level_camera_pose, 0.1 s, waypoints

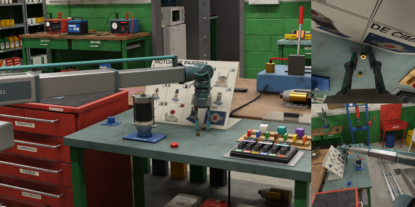R 176 580 2074, 0 100 0, 99 0 -17, 31. Base. Camera 1480, -1 22 97, 100 3 0
R544645769500600500599500483031 B500500500

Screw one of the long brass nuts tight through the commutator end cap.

R544646769500600500598500482000
